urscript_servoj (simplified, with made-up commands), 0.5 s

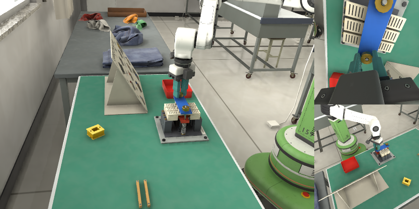R joints 60 92 -117 107 84 -64 -46, 815 -157 140, 0 0 -100, 100 6 0, 27. Torso joints 514. Base. Camera 1409 638 639, -46 -74 -49, -86 50 4
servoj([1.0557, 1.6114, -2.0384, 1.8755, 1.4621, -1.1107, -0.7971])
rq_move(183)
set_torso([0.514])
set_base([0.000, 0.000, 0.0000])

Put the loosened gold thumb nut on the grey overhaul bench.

servoj([1.0329, 1.6585, -2.0834, 1.8775, 1.4949, -1.0539, -1.9044])
rq_move(254)
set_base([0.000, 0.000, 0.0001])
